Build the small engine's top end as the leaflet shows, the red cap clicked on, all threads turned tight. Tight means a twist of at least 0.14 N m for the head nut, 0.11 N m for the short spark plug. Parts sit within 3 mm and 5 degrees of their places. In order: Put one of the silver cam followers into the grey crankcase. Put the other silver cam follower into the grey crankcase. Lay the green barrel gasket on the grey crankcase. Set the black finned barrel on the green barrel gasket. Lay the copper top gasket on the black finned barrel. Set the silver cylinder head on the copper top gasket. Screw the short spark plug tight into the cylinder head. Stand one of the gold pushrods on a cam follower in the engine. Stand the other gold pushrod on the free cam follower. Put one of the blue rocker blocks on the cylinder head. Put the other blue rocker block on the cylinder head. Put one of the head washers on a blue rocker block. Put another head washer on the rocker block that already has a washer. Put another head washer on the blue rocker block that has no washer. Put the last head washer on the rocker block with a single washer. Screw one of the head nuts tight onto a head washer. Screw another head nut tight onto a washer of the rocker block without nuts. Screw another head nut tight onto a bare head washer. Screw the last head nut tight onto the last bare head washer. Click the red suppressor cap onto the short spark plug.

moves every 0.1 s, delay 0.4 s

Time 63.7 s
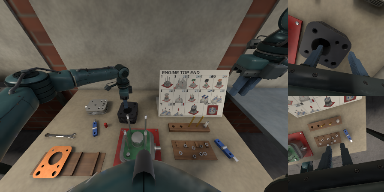C541 R583557315500600500600500500023e629521259 L473611358499600498484502599067e420543308 E500541

L508508507502512499500
L507514505501510499500
L503519502
L501520501
L500517500
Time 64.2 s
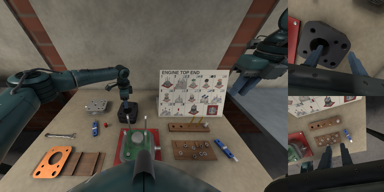C541 R583557315500600500600500500023e629521259 L475613360500600500493500600067e421543308 E500541

L500513499
L500510500
L500506500
hold
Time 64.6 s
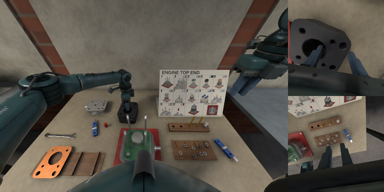C541 R583557315500600500600500500023e629521259 L476620360500600499497501600067e423548308 E500541

hold
L500500500501500500460
L500500501501500500460
L500500501500500500460
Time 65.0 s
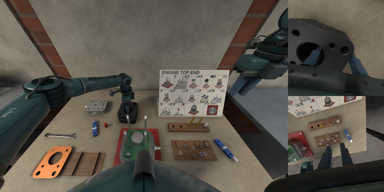C541 R583557315500600500600500500023e629521259 L476623360501600500496500600067e424550308 E500541

L500500500500500500460
L500500499500500500490
L500500499500500500490
L500500500500500500490
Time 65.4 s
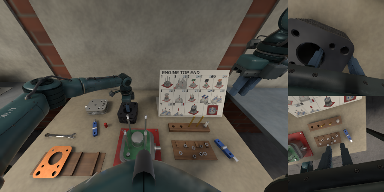C541 R583557315500600500600500500023e629521259 L476623360500600500496500600052e424550308 E500541

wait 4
L500495500
L500490500
L501485500
L501481500
L501484499
hold
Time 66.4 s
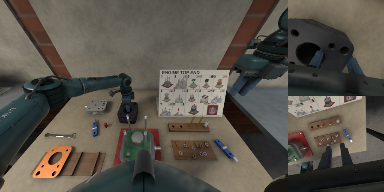C541 R583557315500600500600500500023e629521259 L475623360500600500496500600052e423549308 E500541

hold
hold
L500496499498497500500
L499498499498493500500
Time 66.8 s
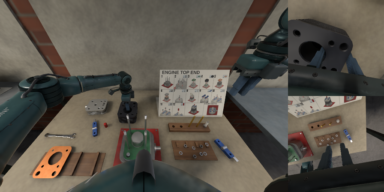C541 R583557315500600500600500500023e629521259 L475620360500600502497498600051e422548308 E500541

L497499498499487500500e500498501
L496499497500483501500
L495498496500481500500
L495498496500480500500
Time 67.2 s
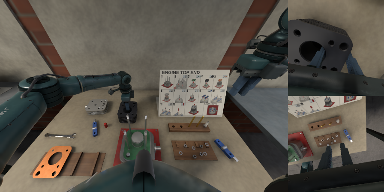C541 R583557315500600500600500500023e629521259 L475620360500600501490499600050e422548308 E500541

L495498496500480500500
L495499496500480501500
L495499495500480501500e494495498
L496499495500479500500
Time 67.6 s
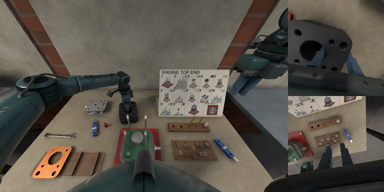C541 R583557315500600500600500500023e629521259 L473620359500600500468500595051e420547307 E500541

L496499495500479500500
L496499495500480501500
L495499494500480501500
L496498494500480501500
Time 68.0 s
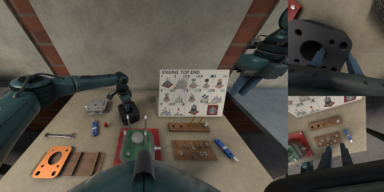C541 R583556315500600500600500500023e629521259 L471620357500600500440500580051e418546307 E500541

L496498494500480501500
L497499494500480501500e494495497
L497499493500480501500
L497499493500480501500
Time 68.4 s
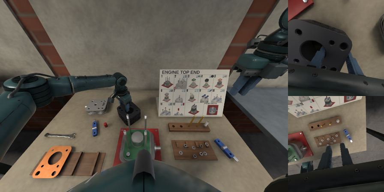C541 R583556315500600500600500500023e629521259 L469620355499600500423500563051e415546306 E500541

L497499493500480501500
L498499493500479501500
L498499493500479502500
L499499493500479502500
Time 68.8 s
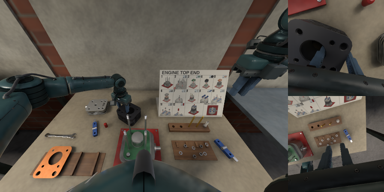C541 R583557315500600500600500500023e629521259 L468620351499600499407499537051e413546305 E500541

L499499494500480501500
L499499494500480501500e499495500
L499499494500479502500
L500499493500479502500
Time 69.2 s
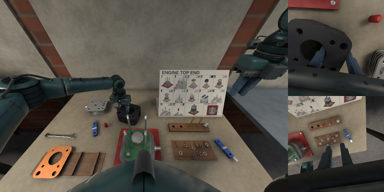C541 R583557315500600500600500500023e629521259 L468620348499600499401499513052e411546304 E500541

L500499493500479502500
L500500493500480502500
L500500494500480502500
L501500494499479502500
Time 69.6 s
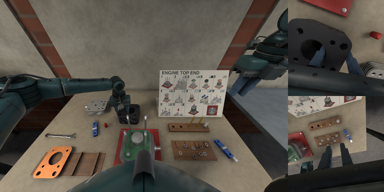C541 R583557315500600500600500500023e629521259 L468620345499600499401499485052e410545304 E500541

L501500494499479502500
L501500494499479502500
L501500494499479502500e503497502
L502500494500479502500
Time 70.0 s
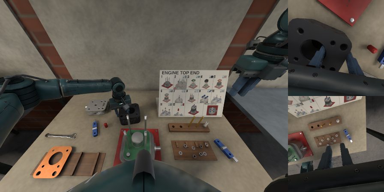C541 R583557315500600500600500500023e629521259 L469620343499600499409499459053e409545303 E500541

L502500494499479503500
L502500494499479502500
L502500494499480502500
L503501494499479502500
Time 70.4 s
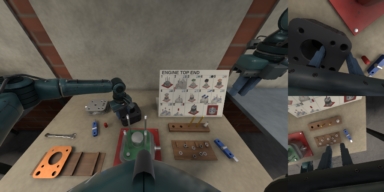C541 R583557315500600500600500500023e629521259 L471619340500600499424499436053e409544303 E500541

L504501495498479502500
L504501495498479501500
L504500496498480501500e504497502
L504501496499479502500
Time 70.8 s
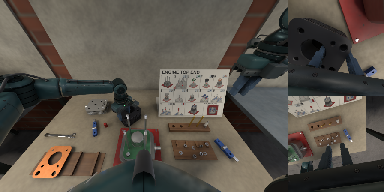C541 R583556315500600500600500500023e629521259 L473619338499600499444499417053e409544304 E500541

L504501496499479502500
L504501496498479501500
L504500496498479501500
L504500497498480501500
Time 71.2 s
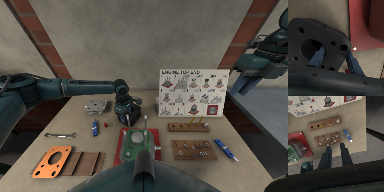C541 R583556315500600500600500500023e629521259 L476619336499600498469498405053e411544304 E500541

L503501497498484501500
L501501498498489501500
L500501498498494501500
hold
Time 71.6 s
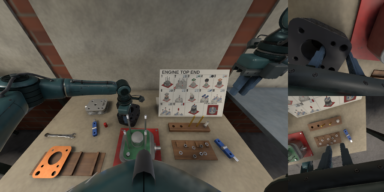C541 R583556315500600500600500500023e629521259 L478619335500600498496498400054e412545305 E500541

hold
hold
hold
hold
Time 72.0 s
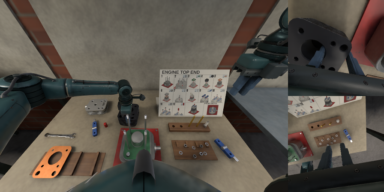C541 R583556315500600500600500500023e629521259 L479619335499600498506498400053e413545305 E500541

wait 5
L498501498498499500513
hold
hold
hold
L501498500
L501487500
L499475500
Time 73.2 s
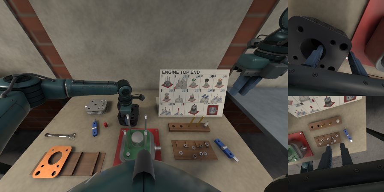C541 R583556315500600500600500500023e629521259 L478619335499600497507497400066e413545305 E500541

Re500500501 L493469498e491482496
L486468496e486479493
L476467492e476480487
L468465489e468484481
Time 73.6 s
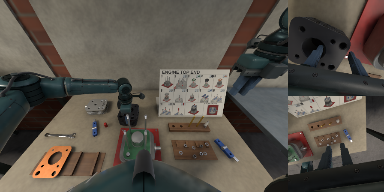C541 R583556315500600500600500500023e629521259 L478614335499600497507497400066e412543305 E500541

L464463488e466484477
L464465488500500500500
L464465488
L464464488
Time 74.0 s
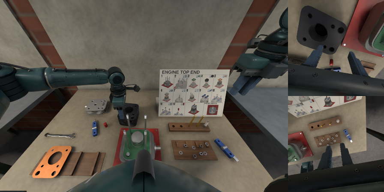C541 R583557315500600500600500500023e629521259 L467598331499600497506497400066e402535300 E500541

L464464488
L464464488500500500500
L464465488
L463465488
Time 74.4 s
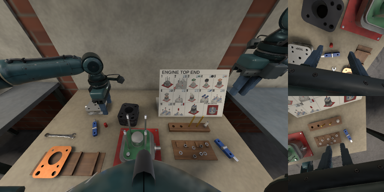C541 R583557315500600500600500500023e629521259 L453584327500600498506498400066e389529288 E500541

L463465488500500500500
L463466488e485495473
L464469488e487495474
L466474489
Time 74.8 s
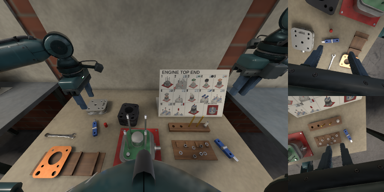C541 R583557315500600500600500500023e629521259 L437569321500600498506498400066e380526276 E500541

L475485492
L485496495
L493501498
hold
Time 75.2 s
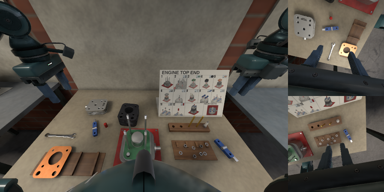C541 R583557315500600500600500500023e629521259 L422556316500600498506498400066e374525265 E500541

hold
hold
B497502500
B489509500
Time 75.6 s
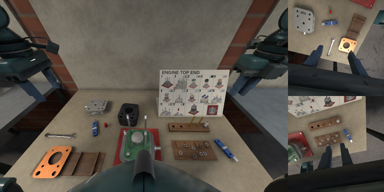C541 R583557315500600500600500500023e629521259 L418555315500600498506498400066e372526262 E500541

B479518500
B471524500
B469525501
B474522501
B483515500
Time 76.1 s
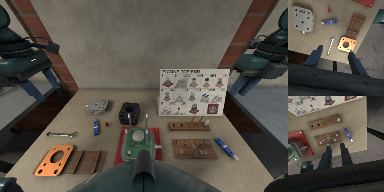C541 R583557315500600500600500500023e628521259 L418555315499600498507498400066e372526262 E500541

hold
hold
hold
hold
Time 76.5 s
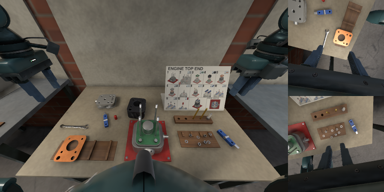C541 R583557316500600501600500500023e630521260 L418555315500600498507498400066e373526263 E500541

hold
hold
hold
R488507507500501502500 L510508509503510500497
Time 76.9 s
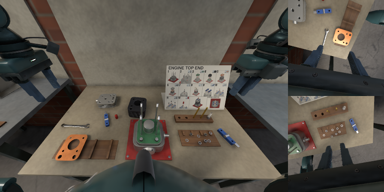C541 R583557315500600500600500500023e629521259 L418555315500600498507498400066e372526262 E500541

R474514514500501504503 L520517518506520500494
R465520520500501506500 L528523526507527499500
R461522523500502508505 L532526530508531498496
R458522523501502508500 L535527530509533497500
R457523523501502508508e483496527 L536527530509534495497
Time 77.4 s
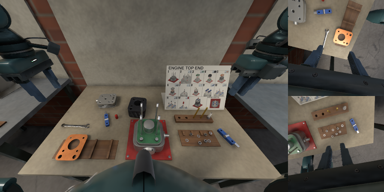C541 R579559317498600500600502499023e627520263 L421557318500600501497501400061e374527265 E500541

R457523524501502508500 L536527530508534494500
R457523524501502508506 L536527530508534494496e513507521
R457523524501502508500 L536527530507533493500
R458522524501502508500 L536527529506533492496
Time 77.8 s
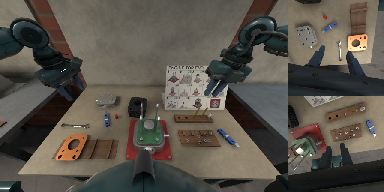C541 R562568326488599500599512497023e621519274 L435568330506599511453513413053e378529274 E500541

R458522524501503508500 L536528528505534491500
R458523524502503508504e475509526 L536528527504534491497
R458523524502502508500e474511525 L535528526502533491500
R458523524501502508500e473515524 L535529525501532491500
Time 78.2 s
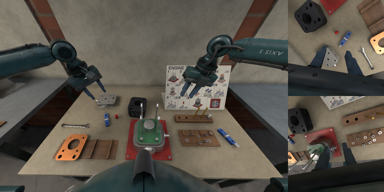C541 R544578336477597501597523493033e611521287 L450580342522597514419526447045e385534284 E500541

R458524524501502508500e472517522 L533532524501525493500
R459525524502502508503 L529532522501516495500
R461527523502502506500 L521528517501508498500
R465528521501501504500 L512523511
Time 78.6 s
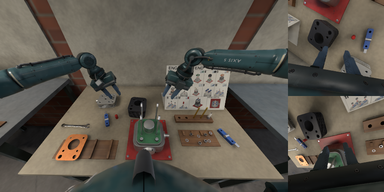C541 R526588346466594503594534490037e600526298 L466592354539592502408539492042e397543296 E500541

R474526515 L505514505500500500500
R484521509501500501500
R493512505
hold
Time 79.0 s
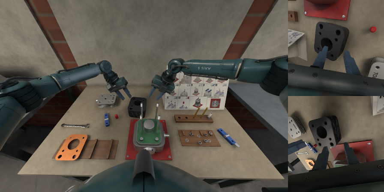C541 R507601357457590505589543488040e587535306 L477605362544590494411544512042e410550303 E500541

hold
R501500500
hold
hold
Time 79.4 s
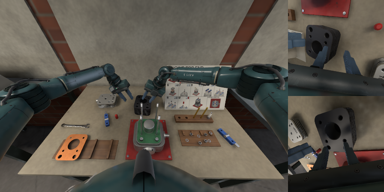C541 R503606359456590506589544488040e582539308 L477606362544590494411544512042e411551304 E500541

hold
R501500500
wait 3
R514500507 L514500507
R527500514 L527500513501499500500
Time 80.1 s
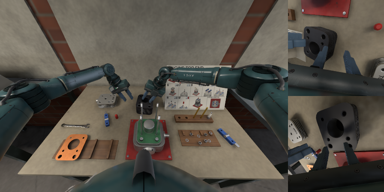C541 R503606359456590506589544488040e582539308 L477606362544590494411544512042e411551304 E500541

R530500515 L531500514
R523500511 L524500512
R513499506 L513499507
hold
hold
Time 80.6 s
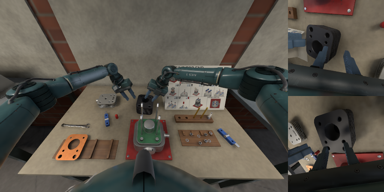C541 R512606364456590506589544488040e586540307 L486606366544590495411544511042e419551307 E500541

hold
hold
hold
R495509500500499500500 L504508501
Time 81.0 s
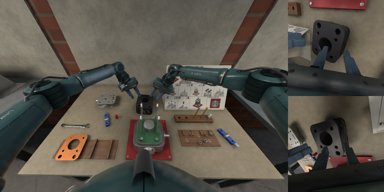C541 R515606365456590506589544488040e587541306 L489606368544590495411544511042e424552308 E500541

R492517500 L508515502499500500500e512503502
R493523500 L507520501
R496522500 L504519501
R495517500 L504516499
R494510501 L506509499
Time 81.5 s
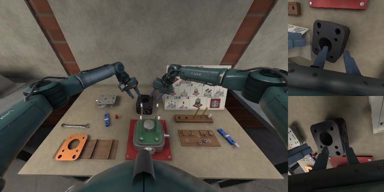C541 R514610365456590505589544489040e586543307 L491609369544590494411544511042e426553309 E500541

R495505501 L505504499
hold
R500500500
hold
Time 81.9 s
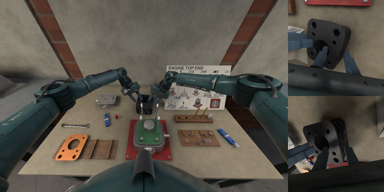C541 R511617365456590505589544489040e583547307 L493616368544590494411544511042e429556309 E500541

R500500500500500500494 L500499501500500500492
R499500500 L501500500
R497499500 L503500500
R494499501 L507499499
R491499501 L509500498
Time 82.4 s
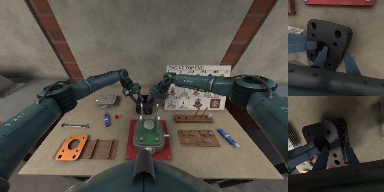C541 R511617365456590505589544489040e582547308 L494616368544590494411544511042e430556309 E500541

R488499502 L512500498
R485499502 L515500497500500498500
R483499503501499503507 L517500497
R481498503 L520501496500501496507
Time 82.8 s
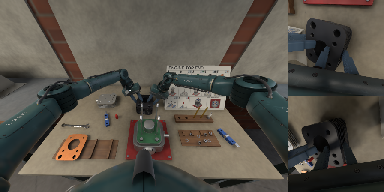C541 R511618365457590505590543489036e581547308 L493616369543590494410543511036e430556309 E500541

R479498502501500505500 L522501495
R477498502 L523501495
R476498502 L525501494
R475498502 L525501494
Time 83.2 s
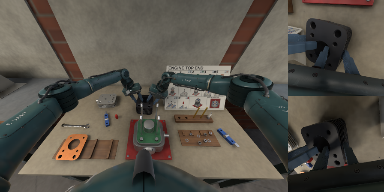C541 R511618366460591504591540489039e579547309 L494616369540591495409541510038e431555309 E500541

hold
R476498501502500508490 L525501494
hold
hold
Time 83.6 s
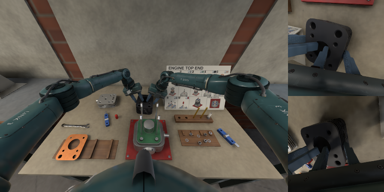C541 R510618367462593503592538488041e577547310 L494616369538592496408539510041e432555310 E500541

hold
hold
hold
hold
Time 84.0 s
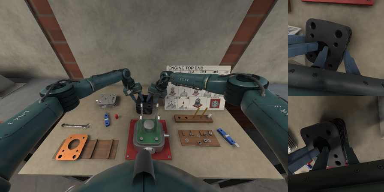C541 R510618367462592504592538488040e578547309 L494616369538592496408538510041e432555310 E500541

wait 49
R474494500 L526497493
R473490501 L527493493
R472486501 L528489493499502492490
R472482500 L529485492
R473479499502499509504 L530482491
R472479499 L530482491499502491494
hold
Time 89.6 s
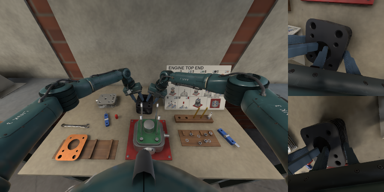C541 R510617366463593503592537488039e577546309 L494616369537593496408538510042e431554309 E500541

R473488498502500510490 L529490492
R473490498502500509493
R473490498502500509500
hold
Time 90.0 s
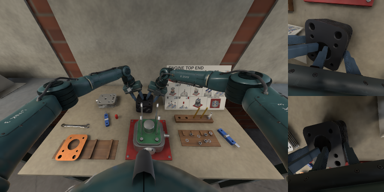C541 R510614367463593503592537489041e577544309 L494612369537593496408537509042e431553309 E500541

hold
hold
hold
hold
